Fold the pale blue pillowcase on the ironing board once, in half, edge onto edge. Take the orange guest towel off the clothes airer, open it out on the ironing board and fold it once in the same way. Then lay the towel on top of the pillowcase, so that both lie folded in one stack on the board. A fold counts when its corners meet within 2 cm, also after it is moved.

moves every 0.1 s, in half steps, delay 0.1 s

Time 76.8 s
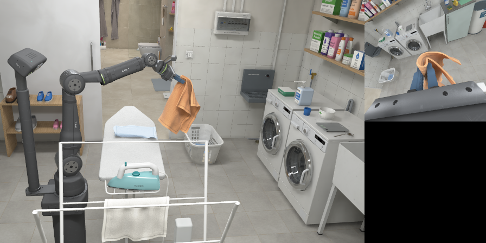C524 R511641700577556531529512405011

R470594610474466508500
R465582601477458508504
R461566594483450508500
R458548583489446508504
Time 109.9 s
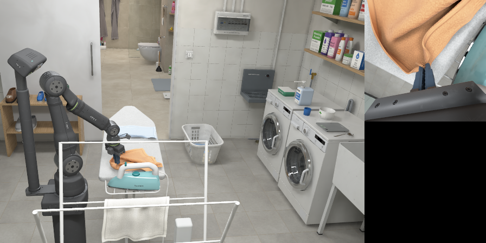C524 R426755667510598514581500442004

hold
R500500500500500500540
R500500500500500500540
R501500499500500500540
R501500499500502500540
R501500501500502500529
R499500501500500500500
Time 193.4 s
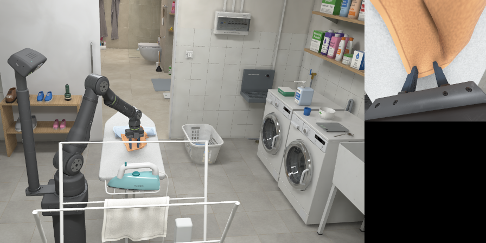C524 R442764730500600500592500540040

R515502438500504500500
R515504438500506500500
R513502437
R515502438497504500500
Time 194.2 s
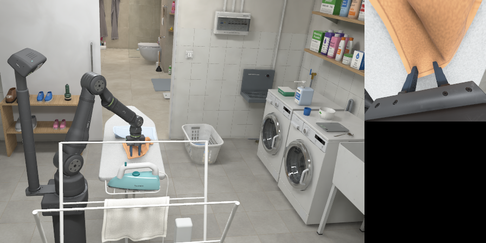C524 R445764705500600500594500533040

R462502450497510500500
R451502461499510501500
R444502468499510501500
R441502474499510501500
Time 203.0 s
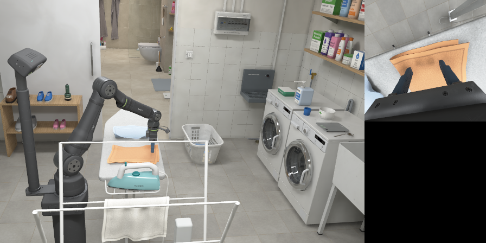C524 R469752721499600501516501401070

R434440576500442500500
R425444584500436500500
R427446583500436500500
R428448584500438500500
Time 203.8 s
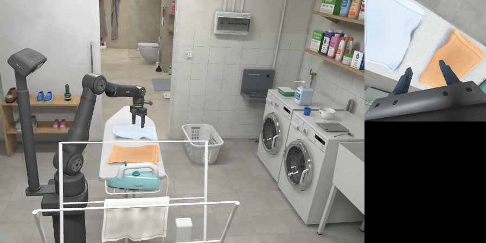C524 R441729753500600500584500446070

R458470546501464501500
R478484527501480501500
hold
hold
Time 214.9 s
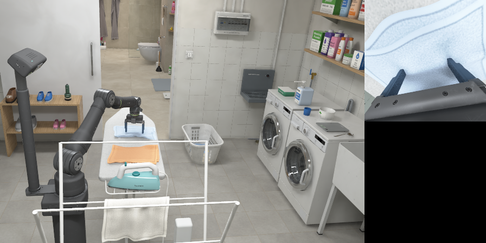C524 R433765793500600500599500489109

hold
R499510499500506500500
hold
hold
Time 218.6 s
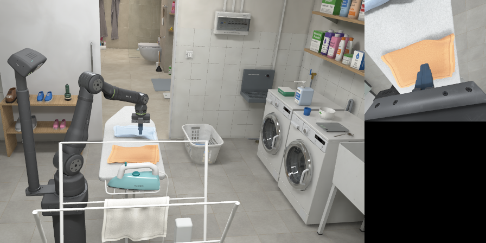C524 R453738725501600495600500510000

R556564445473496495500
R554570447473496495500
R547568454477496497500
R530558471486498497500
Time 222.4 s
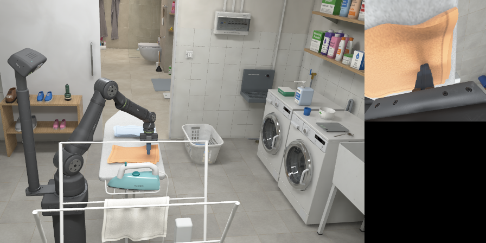C524 R466763715504597475599499513000

R510502530
R510500527499500501500
R507500518
R503502509
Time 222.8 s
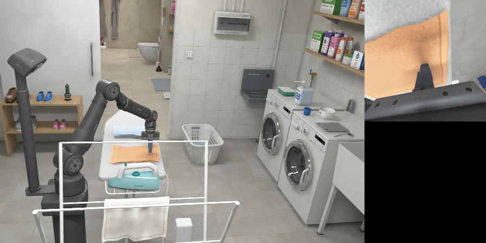C524 R468763721504596474599500513000

hold
hold
hold
R500470506501500499500
R496444518506500497500
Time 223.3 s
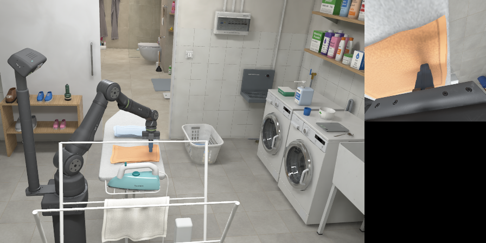C524 R468763721504596474599500513000

R485436556511502497500
R473452596517504497500
R466466623523508497500
R462474633528508497500
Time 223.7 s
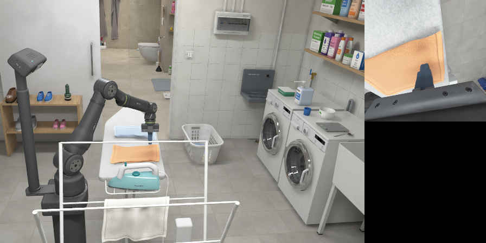C524 R465751735505598483599496511000

R462480635528508497500
R459478641528508497500
R462480638527508499500
R465480630525508497500
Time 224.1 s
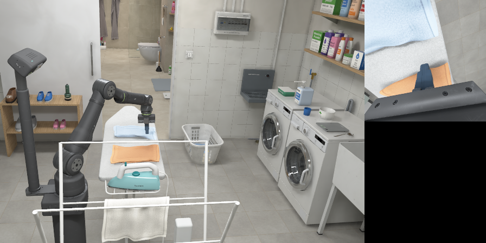C524 R457747763507600501600493504000

R470484613523506497500
R476486587518504499500
R487492552511502500500
hold
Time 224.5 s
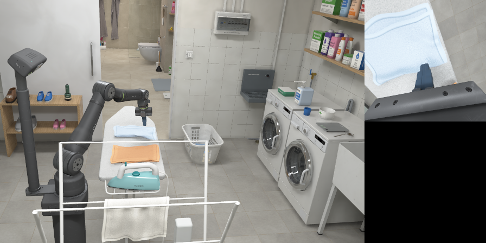C524 R451743784508599515600492499000

hold
hold
R500500500
hold
R507508516504498499500
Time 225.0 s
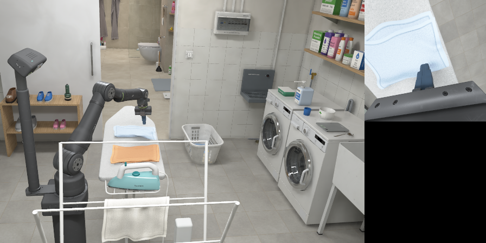C524 R451743785508598516600492499000

R519520543511496494500
R532536572517492489500
R539544594523490486500
R536552585521490488500
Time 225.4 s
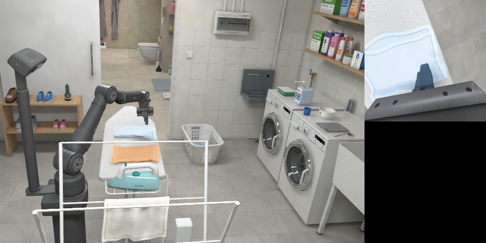C524 R457749798513595527599485503000

R523556555514494492500
R511554528509498494500
R504550510
R501538501
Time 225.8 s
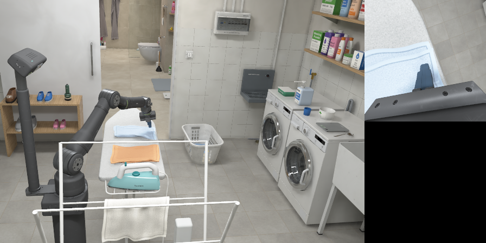C524 R460760806517593533598481504000

hold
R500504500
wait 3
R500502500
R500504500
R500506500
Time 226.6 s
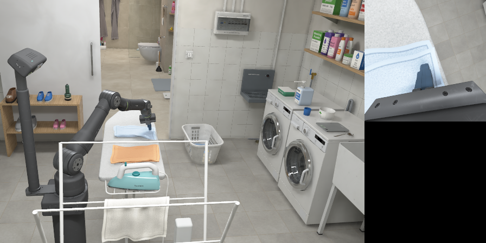C524 R460763806517593534598481504000

hold
R500504500
hold
hold
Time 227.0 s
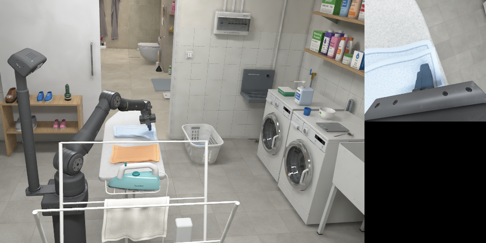C524 R460764806517593534598481504000

hold
R500502500
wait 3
R499500507
R497500517500498500500
R496502521
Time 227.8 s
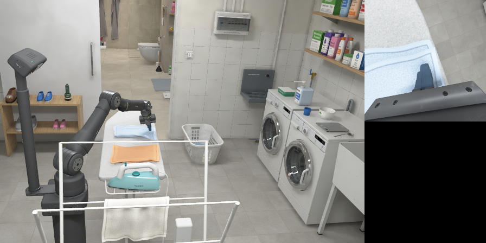C524 R460764807517593534598481504000

R496500521
R497500514
hold
hold
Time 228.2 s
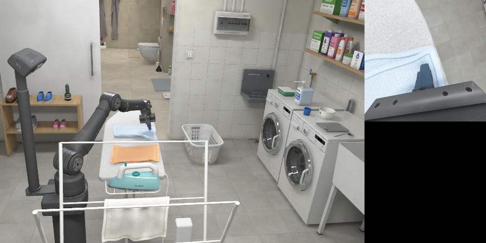C524 R459764810516593534598481505000

hold
R500474497499500501500
R496448490
R482434464494504506500
R465444433486508508500
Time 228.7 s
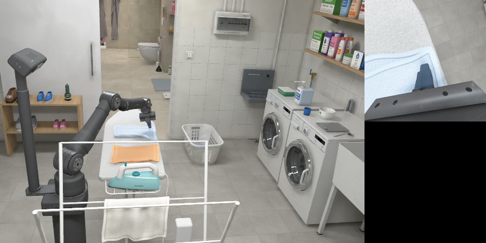C524 R459757809516593533598482505000

R454454408482510510500
R446466393479510512500
R443470385477512514500
R442472386477512514500
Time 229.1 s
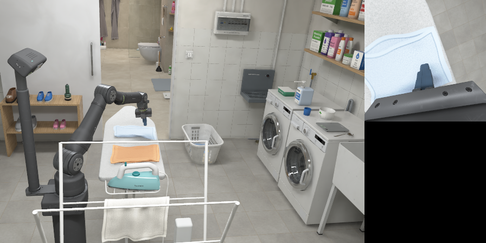C524 R449749790510597520599490500000

R445472392479510512500
R447472398479510512500
R454476410480508511500
R465482430484506510500
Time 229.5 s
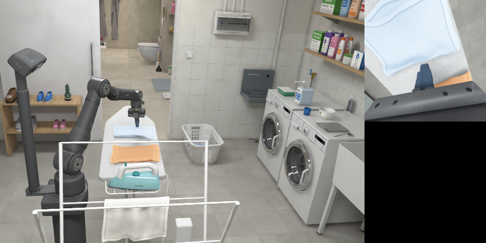C524 R438743768503600506600498493000

R479490459
R492496483496502501500
hold
hold
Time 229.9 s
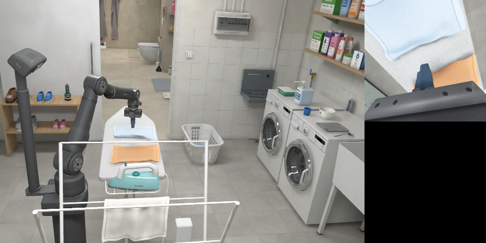C524 R434741761500600500600500491000

R488514525500494500540
R475530552500486500540
R464546577499478501540
R461550586499474501540
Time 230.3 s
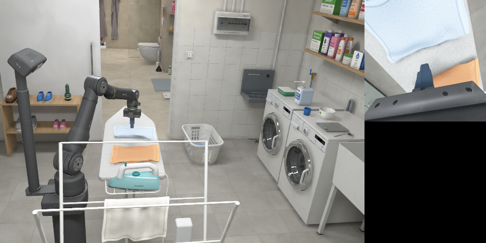C524 R431745768500600500600500497000

R465554576500476500540
R472554558501482499540
R484550532503490500540
R493548515501496501540
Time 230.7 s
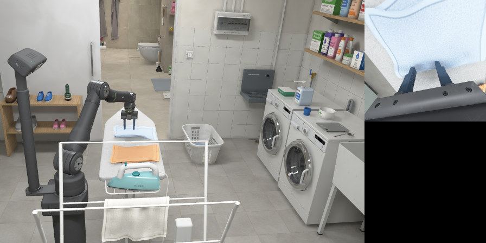C524 R424756782500600499599500512069

R501540501500500500521
R500538500
R500524500
hold
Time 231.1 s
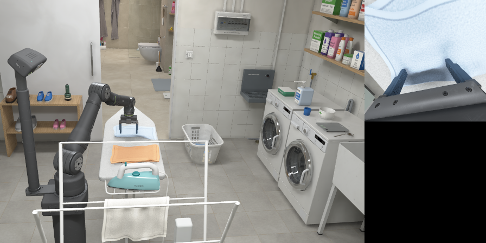C524 R424764783500600499599500513100

hold
hold
R500502500
hold
R500504500
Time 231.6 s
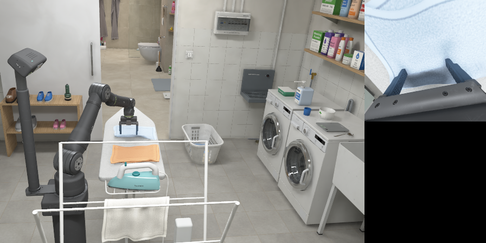C524 R424765783500600499599500513100

R500504500
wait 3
R500502500
R500504500
R500506500500500500497
R500506500500500500509
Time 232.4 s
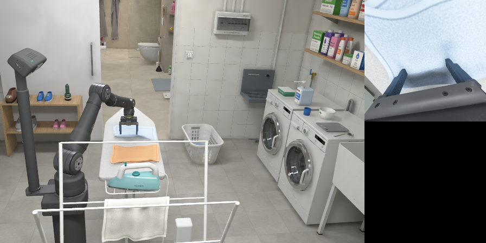C524 R424765783500600500599500513100

hold
hold
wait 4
R501506493
R503506483
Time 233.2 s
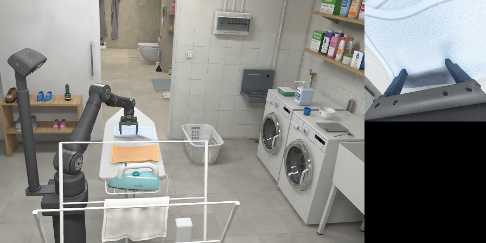C524 R424765783500600500599500513099

R503506475
R505506470
R505506476
hold
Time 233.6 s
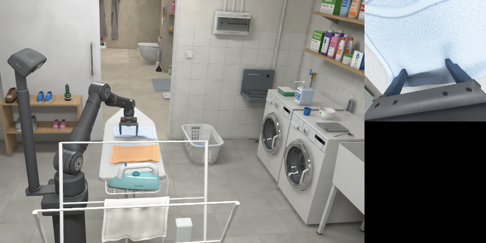C524 R425765779500600500599500513099

R500506494
hold
hold
hold
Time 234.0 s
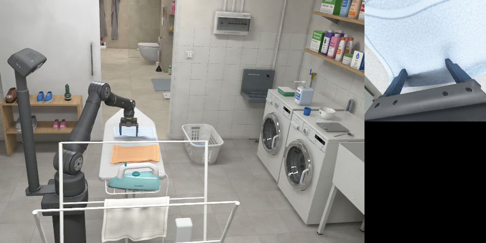C524 R425765778500600500599500513099

R500472497500500500490
R503442489500504500490
R515422463500518500460
R526426432499536499460
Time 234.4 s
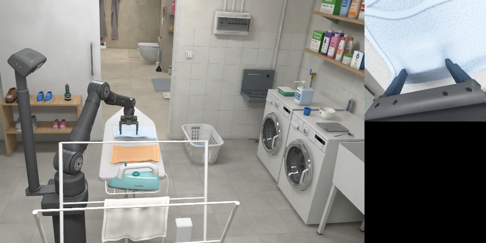C524 R425758776500600500599500510099

R538430404499552499460
R544442393500560500464
R548448386500564500500
R542454394499560501500
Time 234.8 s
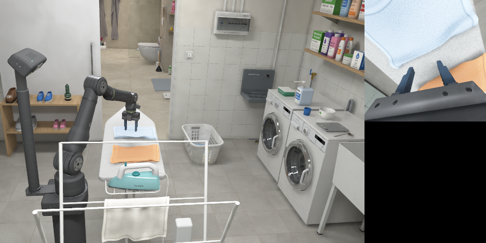C524 R433744757500600501596500474059

R536460406497552500500
R528470428497540500500
R516482459499522499500
R506494486
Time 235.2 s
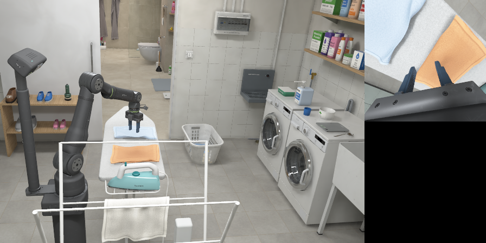C524 R440737739500600500582500443050

hold
hold
R501510499497514500495
R503520497496530499500
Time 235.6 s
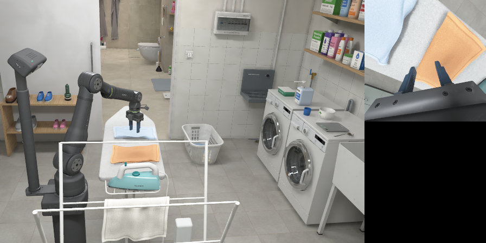C524 R440737738500600499580499440050

R504530496493544496500
R503534494492552494500
R504540493490558493500
R503542492490562493500
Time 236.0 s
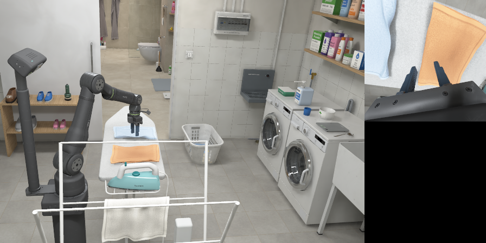C524 R441744737503600493553493416045

R501548493492558494500
R503552494493548496500
R501554496494530497500
R501552499499514499500
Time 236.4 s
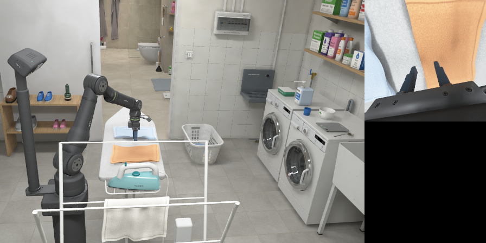C524 R442754736502599486522486403045

R500548500
R500542500
R500526500
R500510500
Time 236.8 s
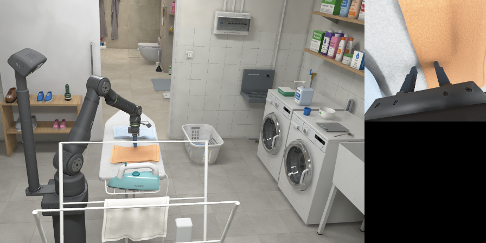C524 R442763736502599487521486403045

hold
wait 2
R500502500
hold
R500504500
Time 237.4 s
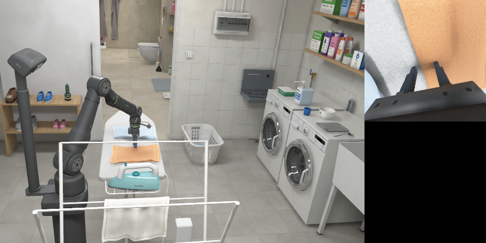C524 R442763736502599487521487403045

hold
R500504500
hold
R500504500
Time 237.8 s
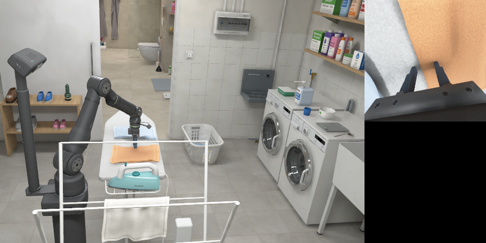C524 R442764736502599487521487403045

hold
R500504500
hold
R500504500
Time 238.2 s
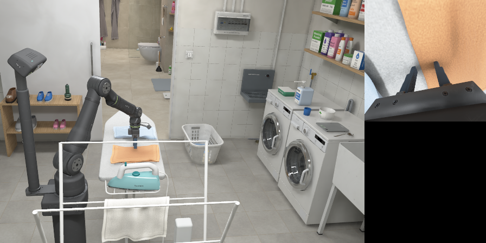C524 R442764736502599487521487403045

hold
R500504500
hold
hold
hold
R500500500
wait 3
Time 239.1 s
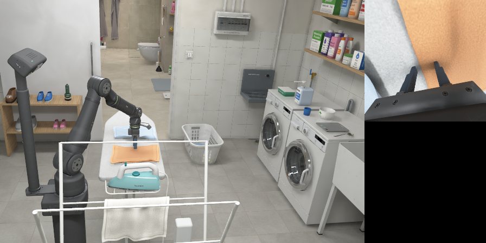C524 R442764736502599487521486403045

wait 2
R500500492500500500460
R503498483500500500460
R506498477500500500460
R504498479
R503498486500500500490
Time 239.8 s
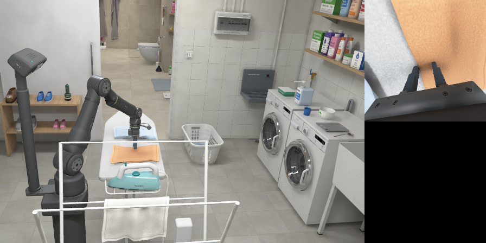C524 R442764733502599487521487403014

R500500494500500500495
hold
hold
hold
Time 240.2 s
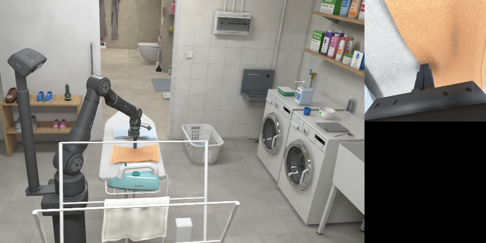C524 R442764732503599487521487403000

hold
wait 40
R498502510
R498502521
R497500528
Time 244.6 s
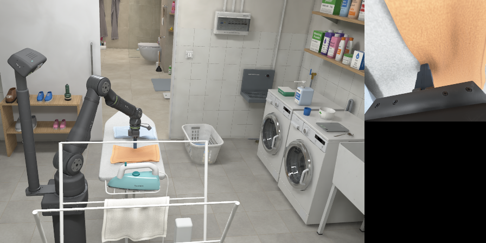C524 R442764733502599487521486403000

R495496527
R496484518
R499474507
R500478503
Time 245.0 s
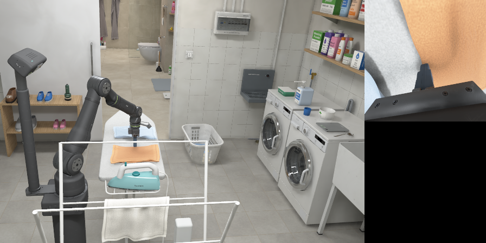C524 R441762737502599487521486403000

hold
hold
hold
R501500496503502500540
R502500490506502500540
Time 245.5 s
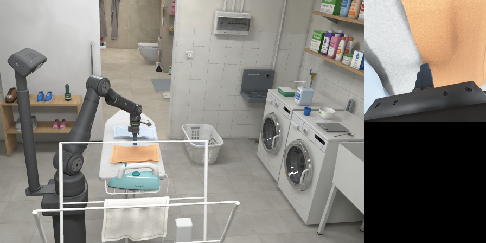C524 R442760737502599487521487403000

R500500489506502500540
R499502490506500500540
R502504490507500501534
R503504492507500501500
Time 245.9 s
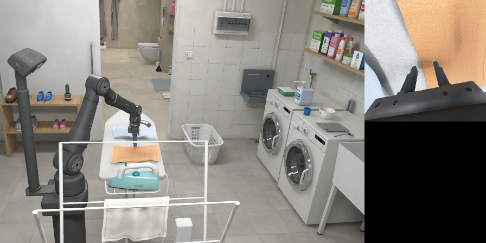C524 R442760735502600491520491402060

R501508493
R500510497
R500512497
R500512500
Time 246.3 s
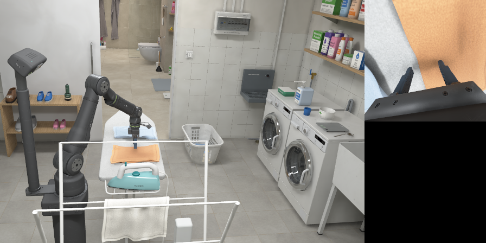C524 R442762734502600493520493402066

hold
hold
hold
R500502500
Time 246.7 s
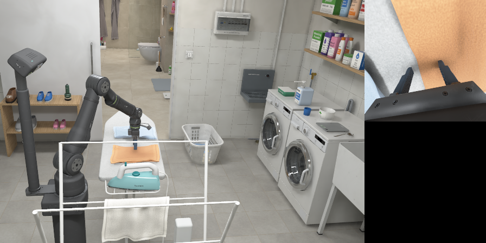C524 R442763734502600493520493402066

hold
R500504500
R500504500
R500504500
R500504500
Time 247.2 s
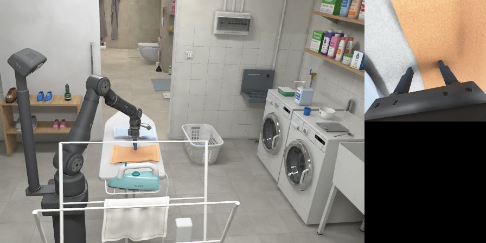C524 R442764734502600493520493402066

hold
R499504499
R499504499
R500506500
